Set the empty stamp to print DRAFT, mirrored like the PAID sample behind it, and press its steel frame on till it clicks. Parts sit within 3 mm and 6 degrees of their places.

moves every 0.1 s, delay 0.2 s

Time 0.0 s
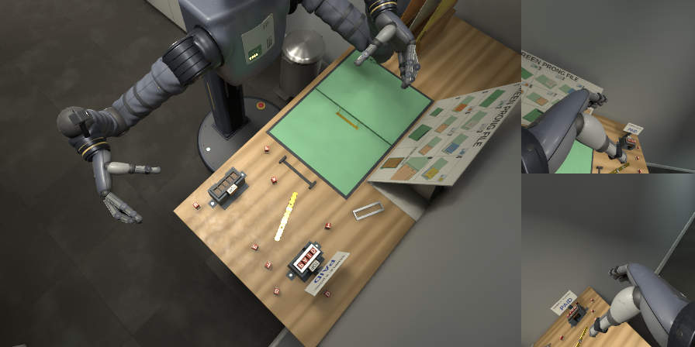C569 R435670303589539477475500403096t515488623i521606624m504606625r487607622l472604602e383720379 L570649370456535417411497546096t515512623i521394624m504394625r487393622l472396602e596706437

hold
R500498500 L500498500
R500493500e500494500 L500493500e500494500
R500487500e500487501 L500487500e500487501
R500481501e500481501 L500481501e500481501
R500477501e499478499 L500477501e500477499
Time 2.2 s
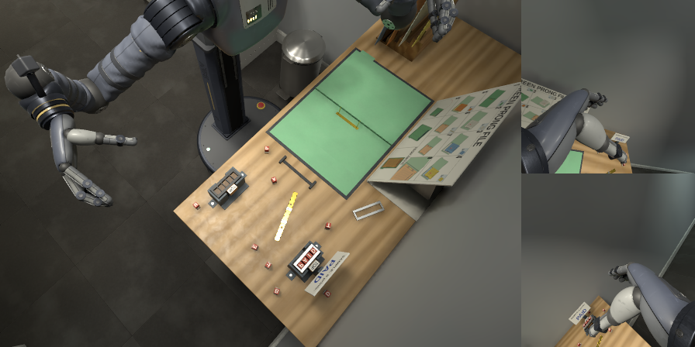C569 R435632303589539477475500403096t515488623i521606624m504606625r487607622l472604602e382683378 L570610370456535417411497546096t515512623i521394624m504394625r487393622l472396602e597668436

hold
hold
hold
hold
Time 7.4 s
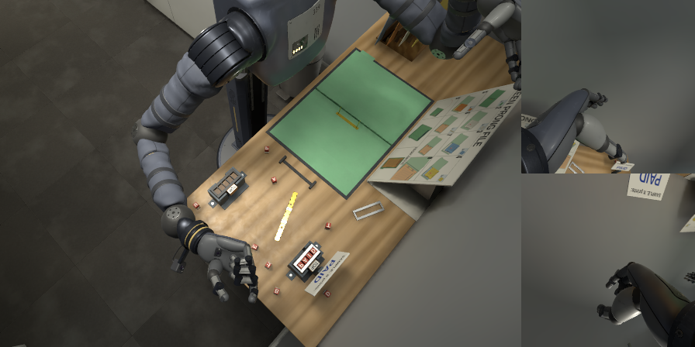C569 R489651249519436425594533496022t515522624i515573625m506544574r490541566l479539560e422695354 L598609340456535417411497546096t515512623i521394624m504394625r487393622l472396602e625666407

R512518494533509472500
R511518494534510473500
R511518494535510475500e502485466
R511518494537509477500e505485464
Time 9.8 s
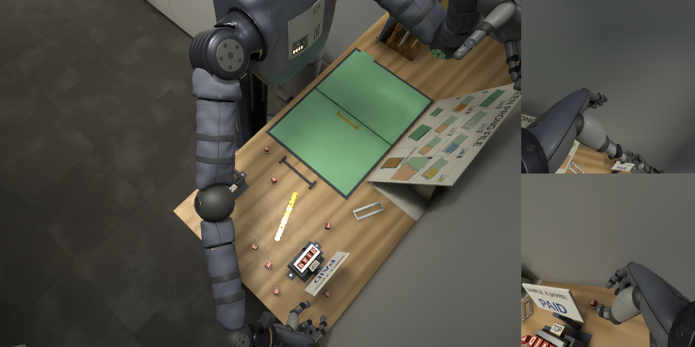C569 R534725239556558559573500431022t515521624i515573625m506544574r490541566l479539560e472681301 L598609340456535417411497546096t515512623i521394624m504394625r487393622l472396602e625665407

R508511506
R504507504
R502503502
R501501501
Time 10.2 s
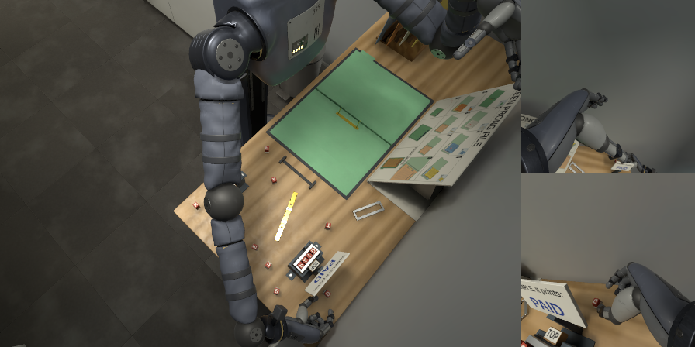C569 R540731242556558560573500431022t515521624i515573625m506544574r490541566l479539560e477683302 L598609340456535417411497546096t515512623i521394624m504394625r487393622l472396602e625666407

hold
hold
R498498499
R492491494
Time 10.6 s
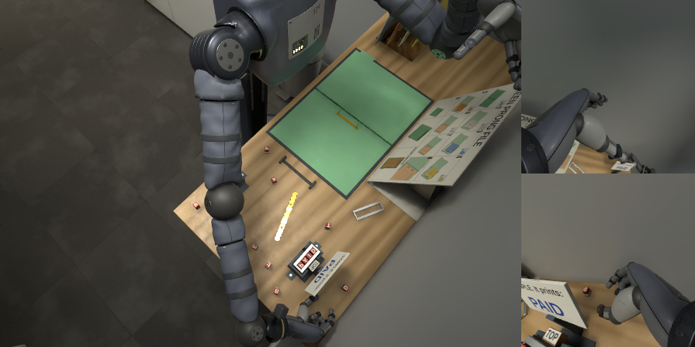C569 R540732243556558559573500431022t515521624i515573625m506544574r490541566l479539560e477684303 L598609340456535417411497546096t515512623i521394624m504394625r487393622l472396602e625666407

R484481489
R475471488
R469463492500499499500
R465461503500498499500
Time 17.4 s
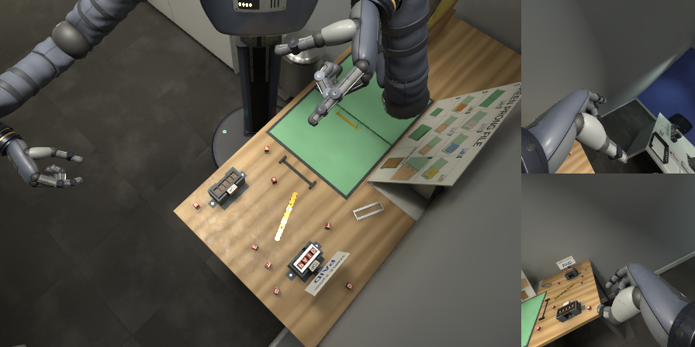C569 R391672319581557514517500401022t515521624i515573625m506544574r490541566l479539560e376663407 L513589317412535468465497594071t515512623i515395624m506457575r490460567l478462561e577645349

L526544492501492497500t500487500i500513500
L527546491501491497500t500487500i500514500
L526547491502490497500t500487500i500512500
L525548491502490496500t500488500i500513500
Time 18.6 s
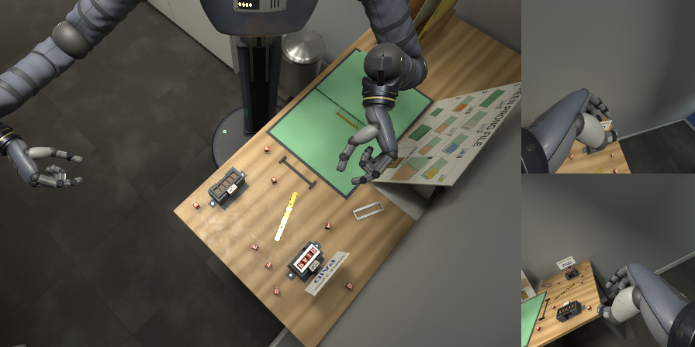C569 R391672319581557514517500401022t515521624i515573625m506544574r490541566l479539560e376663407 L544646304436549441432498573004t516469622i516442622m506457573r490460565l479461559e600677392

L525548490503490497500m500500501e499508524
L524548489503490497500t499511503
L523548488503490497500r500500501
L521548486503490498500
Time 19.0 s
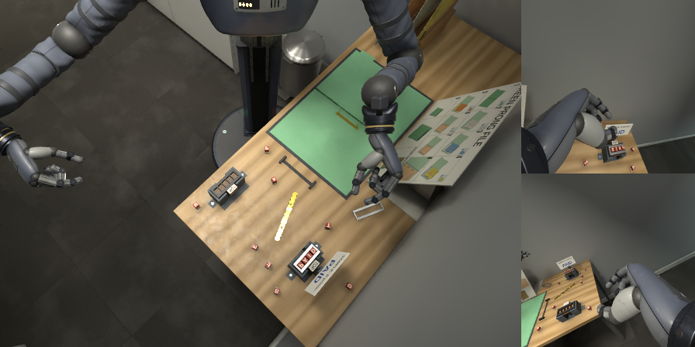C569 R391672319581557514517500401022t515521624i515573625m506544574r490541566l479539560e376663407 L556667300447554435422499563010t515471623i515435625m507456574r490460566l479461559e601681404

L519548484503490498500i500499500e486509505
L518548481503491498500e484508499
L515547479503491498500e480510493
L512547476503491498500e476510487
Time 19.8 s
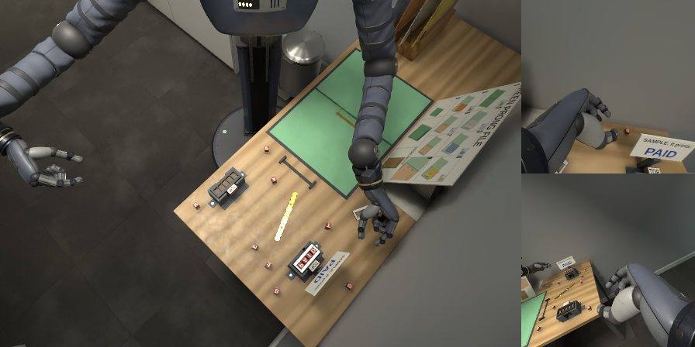C569 R391672319581557514517500401022t515521624i515573625m506544574r490541566l479539560e376663407 L570708282468563429409500540015t515474624i515433625m507456574r490460566l478461560e587689404

L496531474e481498476
L493525476e481497476
L491519479e482496478
L490515483e487495480
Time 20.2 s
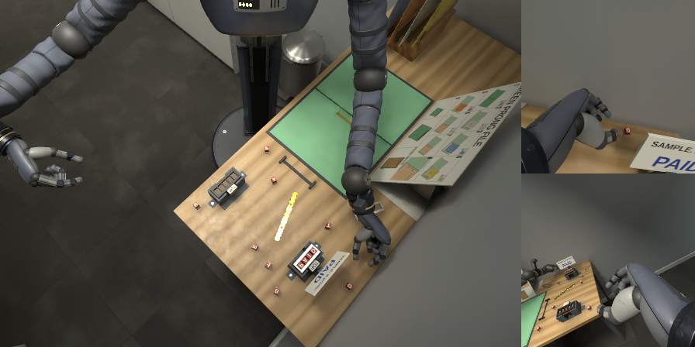C569 R391672319581557514517500401022t515521624i515573625m506544574r490541566l479539560e376663407 L569724271470563429408500539015t515474624i515433625m507456574r490460566l478461560e578689395

L492511487e492494484
L496507491e495496489
L498504496e496498494
L499502499
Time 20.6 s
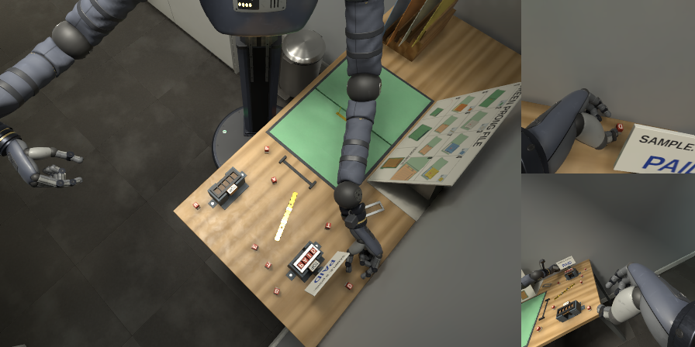C569 R391672319581557514517500401022t515521624i515573625m506544574r490541566l479539560e376663407 L565730264470563428408501539015t515474624i515433625m507456574r490460566l478461560e572687386

hold
hold
hold
L498505495
L496511489
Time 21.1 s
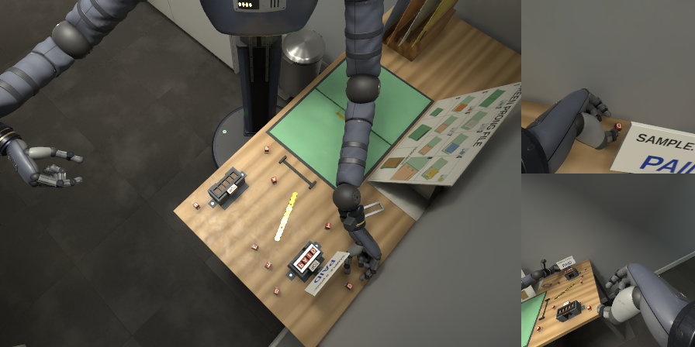C569 R391672319581557514517500401022t515521624i515573625m506544574r490541566l479539560e376663407 L564731263470563428408500539015t515474624i515433625m507456574r490460566l478461560e571686385

L495513487500500501500
L496512488
L497510490
L497508493
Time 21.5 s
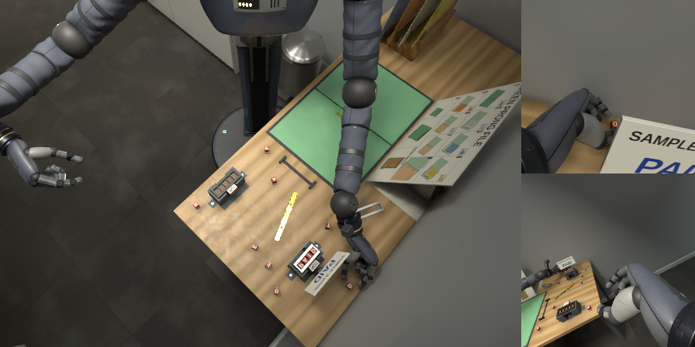C569 R391672319581557514517500401022t515521624i515573625m506544574r490541566l479539560e376663407 L563735259470563428408500539015t515474624i515433625m507456574r490460566l478461560e567685380

hold
L499501499
hold
hold
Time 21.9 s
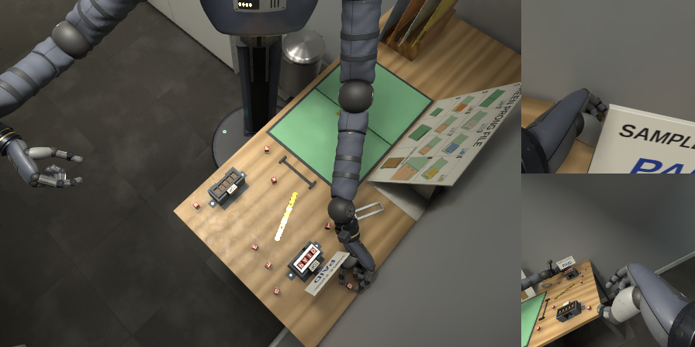C569 R391672319581557514517500401022t515521624i515573625m506544574r490541566l479539560e376663407 L562738257469563428408500539015t515474624i515433625m507456574r490460566l478461560e564682376

Lt500496500i500503500
Li500504500
Lt500496500i500504500
Lt500496500i500504500
Li500504500
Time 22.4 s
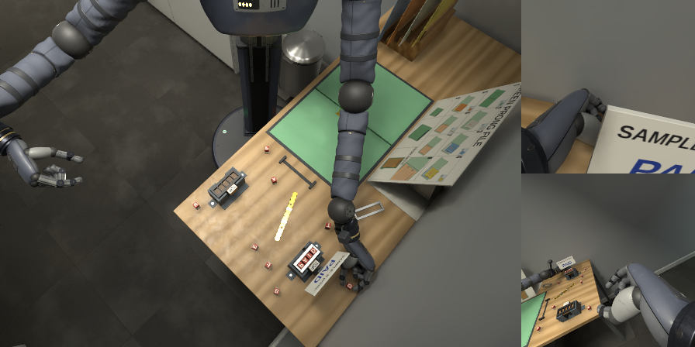C569 R391672319581557514517500401022t515521624i515573625m506544574r490541566l479539560e376663407 L562738256470563428408500539010t515471624i515436625m507456574r490460566l478461560e564682375

Lt500497500i500504500
Lt500496500i500505500
Lt500498499i500503499
Lt501492497i502508497m500500498r500500498l500500498
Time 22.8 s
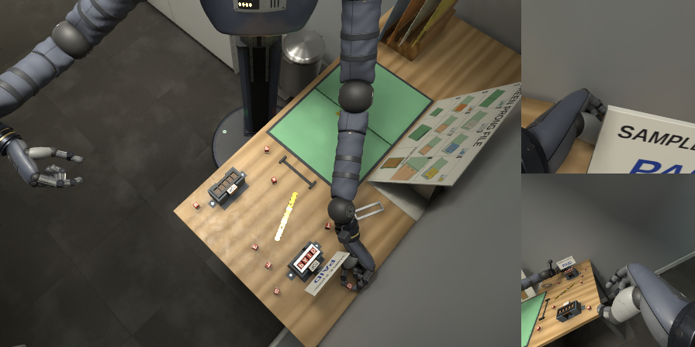C569 R391672319581557514517500401022t515521624i515573625m506544574r490541566l479539560e376663407 L562738256470563428408500539005t515468624i515439626m507456574r490460566l478461560e564682375

Lt501487496i502512495m500500497r500500497l501500497
Lt501486496i502512496m500500497r500500497
Lm500500497r500500497l501499497
Lm500500497r500500497
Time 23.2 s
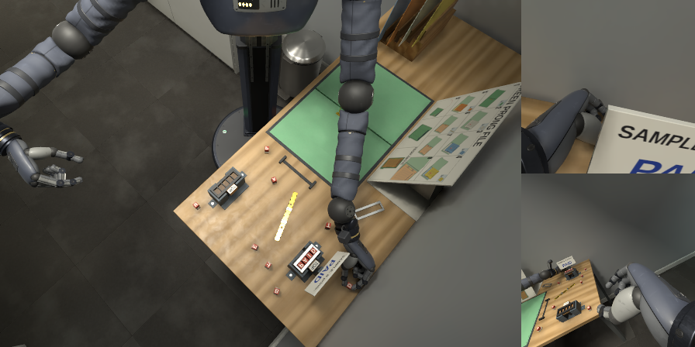C569 R391672319581557514517500401022t515521624i515573625m506544574r490541566l479539560e376663407 L562738256470563428408500539003t515467624i516442625m507456572r490460564l479461557e564682375

Li502512496m500500497r500500497l500500498
Lm500500497r500500497l500500498
hold
Lm500500497r500499497l500499498e507498498
Le512495496
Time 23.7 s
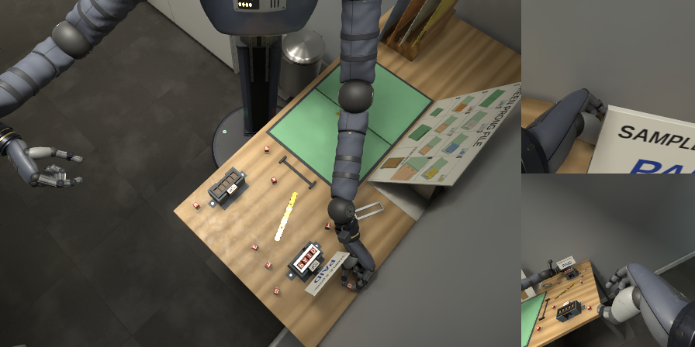C569 R391672319581557514517500401022t515521624i515573625m506544574r490541566l479539560e376663407 L562738256470563428408500539003t515466624i516441625m507456568r490460560l479460554e564682375

Lm500500497l500499498e514494495
Le513493495
Lm500499498r500499499l500499499e513493494
Le512492493
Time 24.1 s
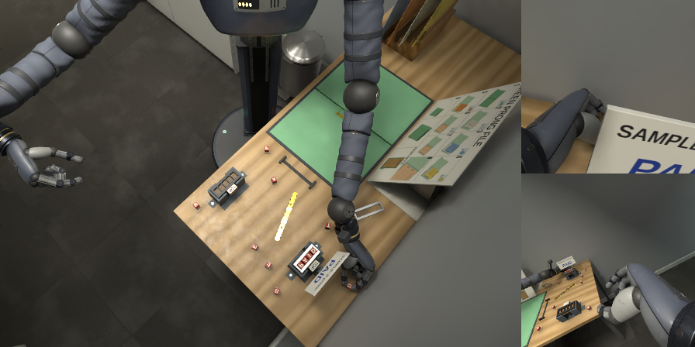C569 R391672319581557514517500401022t515521624i515573625m506544574r490541566l479539560e376662407 L562738256470563428408500539003t515466624i516441625m507456565r490459557l478459552e568680374

Le511491493
Lr499498499e511491493
L502495503
L503489508
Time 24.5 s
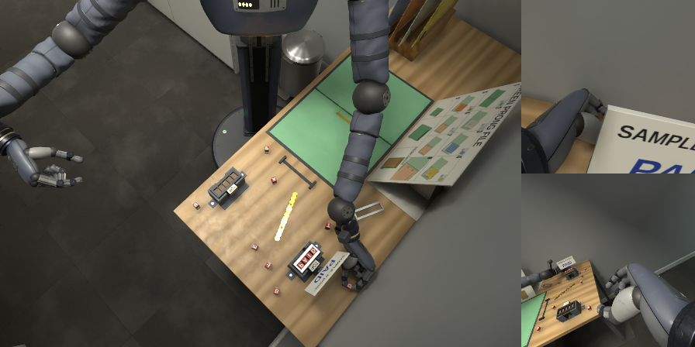C569 R391672319581557514517500401022t515521624i515573625m506544574r490541566l479539560e376662407 L562738256470563428408500539003t515466624i516441625m507455563r490459556l478458551e573677371

L507485515500500500500e526501515
L511484522e533501520
L513481529e537501526
L510478536e538500531
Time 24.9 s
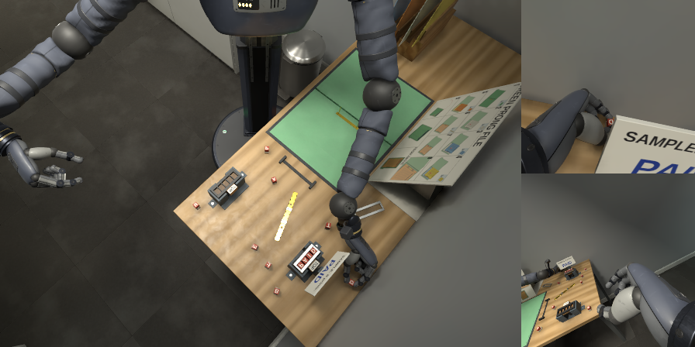C569 R391672319581557514517500401022t515521624i515573625m506544574r490541566l479539560e376662407 L563734260470563428408500539003t515466624i516441625m507455563r490457556l478458551e581676374

L502474540500500500500e535498531
L493472541501500500500e528497527
L481475539502501500500e518498521
L470479536503502500500e508501515
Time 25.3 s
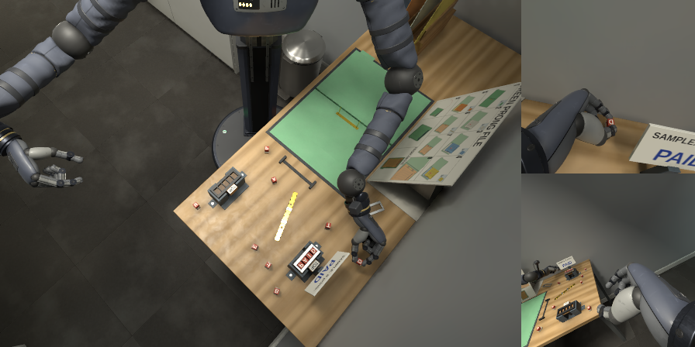C569 R391672319581557514517500401022t515521624i515573625m506544574r490541566l479539560e376663407 L567725274470563428408500538003t515466624i516441625m507455563r490457556l478458551e596676386

L462485533503502501500e500505510
L459487531503503501500e494508506
L456489528503503500500e488510502
L454491525503503500500e482511498
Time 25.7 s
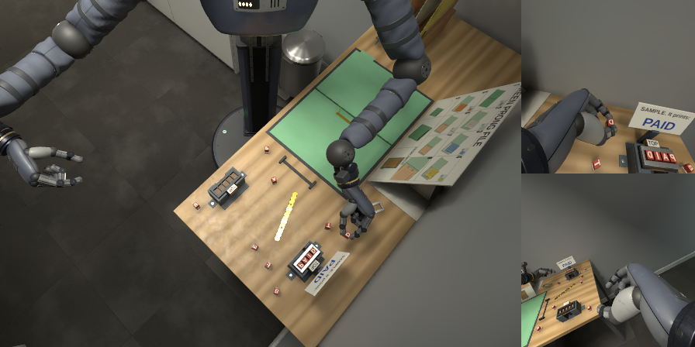C569 R391672319581557514517500401022t515521624i515573625m506544574r490541566l479539560e376662407 L556716291469566432408498540003t515466624i516441625m507455563r490457556l478458551e601676393

L452493522503503500500e477513496
L451495519503503500500e473514494
L450497516503503500500e469513492
L449498514503503500500e465512490
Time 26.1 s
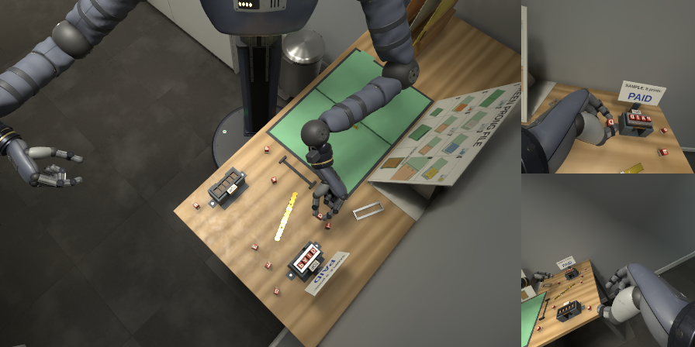C569 R391672319581557514517500401022t515521624i515573625m506544574r490541566l479539560e376662407 L537712302466569436410496544003t515466624i516441625m507455563r490457556l478458551e594681393

L448500512503503500500e463510490
L448501511503503500500e461509490
L448500511503503500500e461505488
L448500512503503500500e462502487
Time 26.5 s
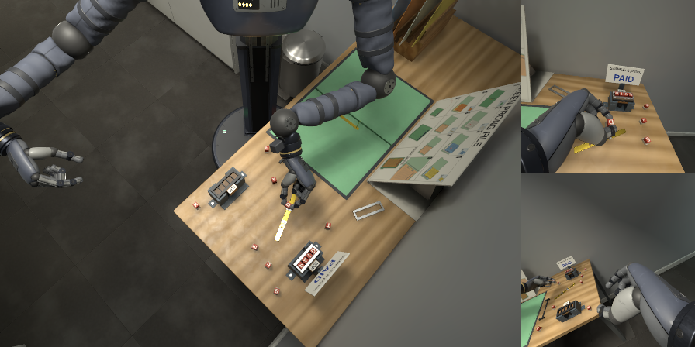C569 R391672319581557514517500401022t515521624i515573625m506544574r490541566l479539560e376663407 L515711309463572441412494548003t515466624i516441625m507455563r490457556l478458551e580686389

L451500511503503500500e462501490
L454502511503502500500e462501494
L457501511503502500500e463500496
L460501511503502500500e467497493
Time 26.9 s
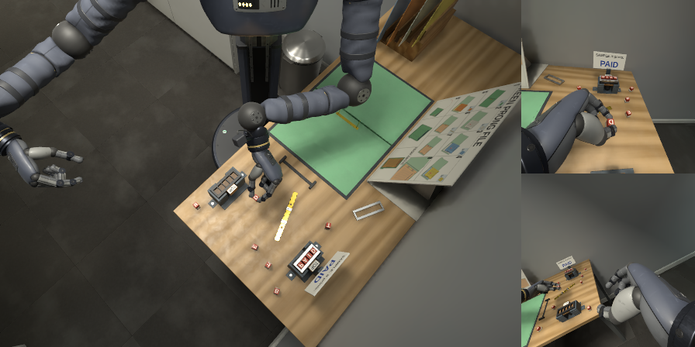C569 R391672319581557514517500401022t515521624i515573625m506544574r490541566l479539560e376662407 L493711315461574446414492551003t515466624i516441625m507455563r490457556l478458551e563688385

L464501510503502500500e473491486
L468502508502501499500e477487481
L474505506502501499500e482487483
L479510506501502500500e487490487
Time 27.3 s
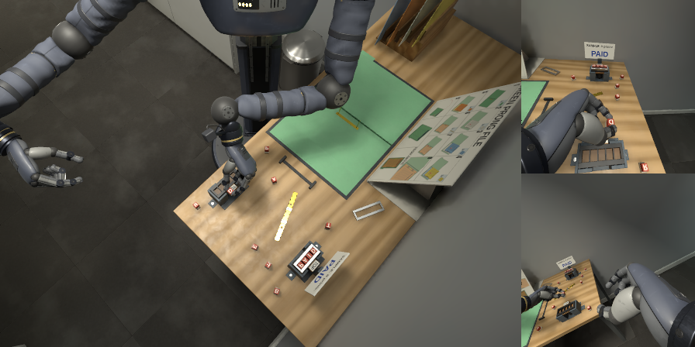C569 R391672319581557514517500401022t515521624i515573625m506544574r490541566l479539560e376663407 L476712320460577450416491553003t515466624i516441625m507455563r490457556l478458551e549686382

L487513504t502487496e494492490
L494515502e499493491
L499511501e501495494
L501506500
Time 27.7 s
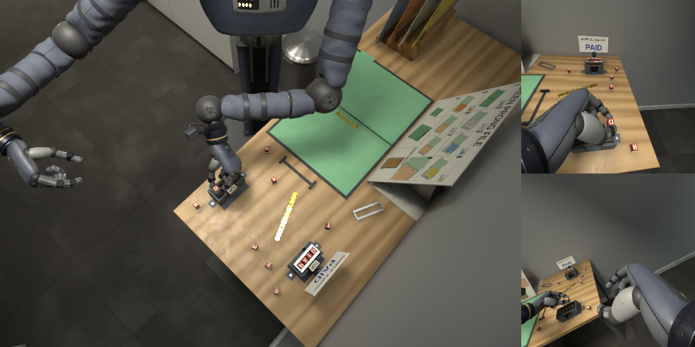C569 R391672319581557514517500401022t515521624i515573625m506544574r490541566l479539560e376663407 L467716322460577451416491554003t515466624i516441625m507455563r490457556l478458551e542682376

hold
hold
hold
L500500501501500500500
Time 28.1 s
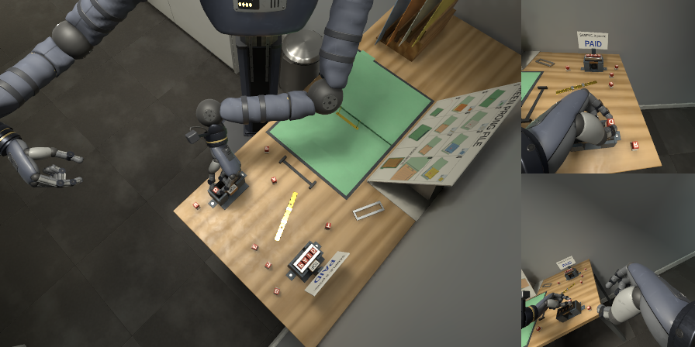C569 R391672319581557514517500401022t515521624i515573625m506544574r490541566l479539560e376662407 L466719322460578451416491554003t516466624i516441625m507455563r490457556l478458551e542680374

L500502502503500501500
L500504502505501501500
L501504501
L501503500
L501502499
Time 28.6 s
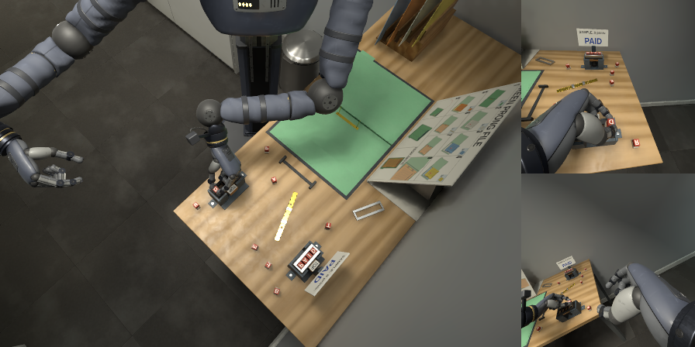C569 R391672319581557514517500401022t515521624i515573625m506544574r490541566l479539560e376663407 L466720323459579455417488554003t516466624i516441625m507455563r490457556l478458551e543681375

L500502497
L500502497
hold
L500502502496500500500
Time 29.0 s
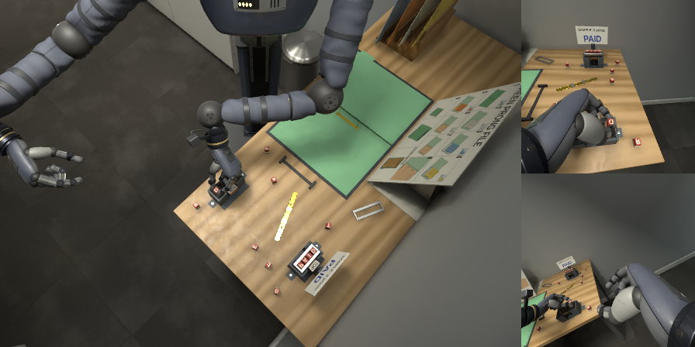C569 R391672319581557514517500401022t515521624i515573625m506544574r490541566l479539560e376663407 L467721323459580456417487554003t516466624i516441625m507455563r490457556l478458551e543681375

L500504505490500500500
L501506506486500500500
L500506506485500501500e500509513
L500506506484500501500e499512519
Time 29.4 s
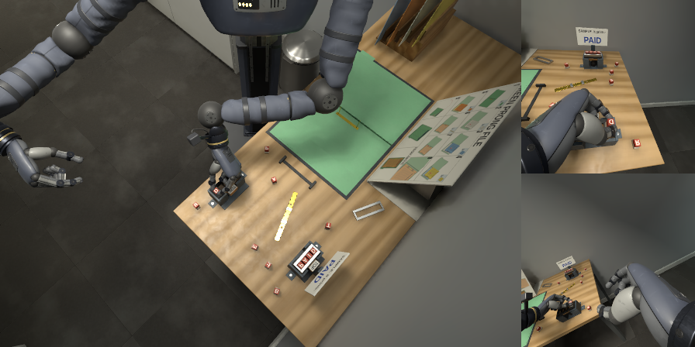C569 R391672319581557514517500401022t515521624i515573625m506544574r490541566l479539560e376663407 L466722323459576450417491555003t516466624i516441625m507455563r490457556l478458551e543682376

L500504505488500500500e498510516
Le499505508
hold
hold
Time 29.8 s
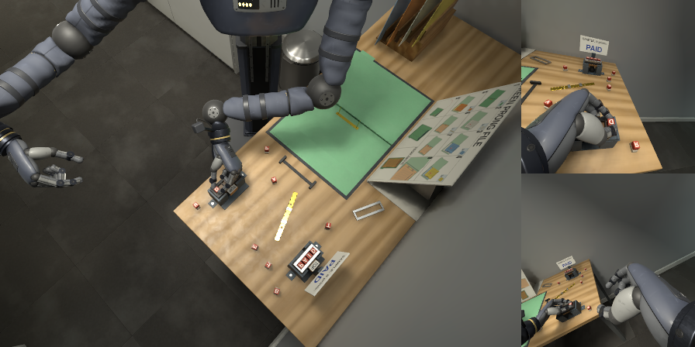C569 R391672319581557514517500401022t515521624i515573625m506544574r490541566l479539560e376663407 L466724325458564436417502556003t516466624i516441625m507455563r490457556l478458551e543686382

L500500500501500500500t501489496i502511496
Lt500495499i501505499
Lt500501500i500499500
Lt500502500i499498500
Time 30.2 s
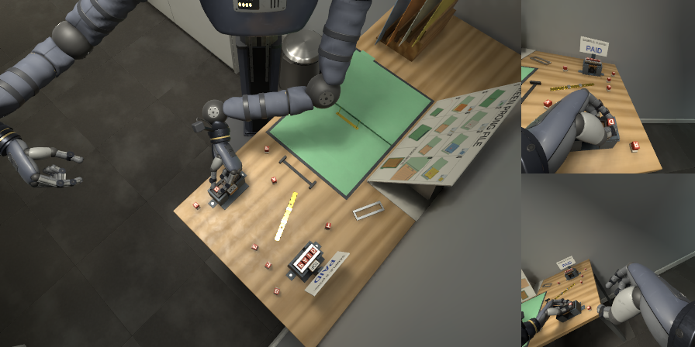C569 R391672319581557514517500401022t515521624i515573625m506544574r490541566l479539560e376663407 L466724324458564436417502556003t516466624i516441625m507455563r490457556l478458551e543686382

L501499499t500503500i499497500
L501496500t500504500i499497500
L502488502t500509500i500491500m500500502r500501502l500501501
L505482505t500509500i500491500m500502506r500502506l501502505
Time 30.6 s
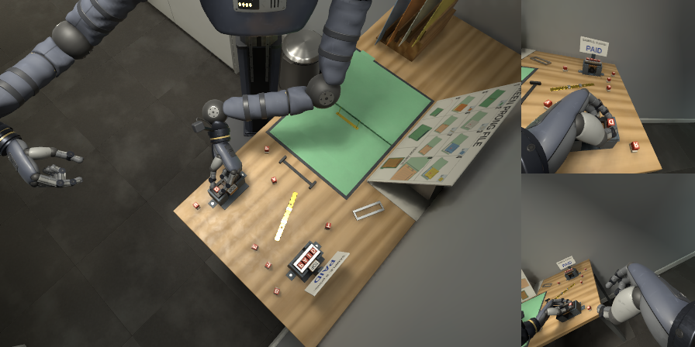C569 R391672319581557514517500401022t515521624i515573625m506544574r490541566l479539560e376663407 L467724324458564436417502556008t516469624i515438625m507455563r490457556l478458551e543686382

L517481511500505500500i500493500m500501504r500501504l500501503
L531484515501511500500m499501507r501503504l501501505e550506506
L543492514501515500500i500498500m499500506r501502504l501501504
L549500512501515500500i500499500
